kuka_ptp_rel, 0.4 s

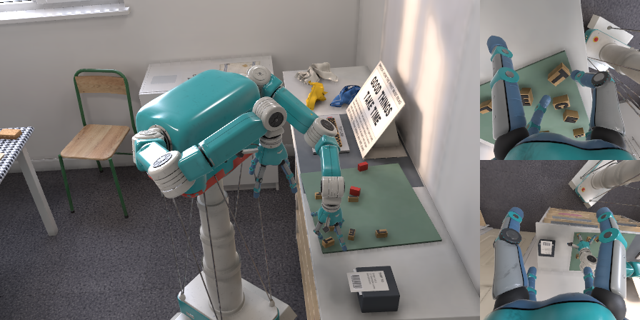R joints 99 53 -60 91 -72 110 154, 447 -183 439, -1 0 -100, 0 100 0, 126, tips 0 -73 123, 72 0 123, 0 72 123, -72 0 123. L joints 61 15 -58 66 -120 93 -58, 490 64 63, -5 2 -100, -40 -92 0, 49, tips 0 31 123, 90 0 114, 0 -31 123, -94 0 110. Torso joints 547. Base. Camera 1110 -1042 1288, -55 60 -58, 77 63 -8

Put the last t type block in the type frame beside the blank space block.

R: PTP_REL {A1 -0.03, A2 0.05, A3 0.01, A4 0.01, A5 0.00, A6 -0.01, A7 -0.04}
L: PTP_REL {A1 0.26, A2 -0.39, A3 -0.19, A4 -0.74, A5 -0.05, A6 -0.28, A7 -0.65}
L: GRIP(49.3)
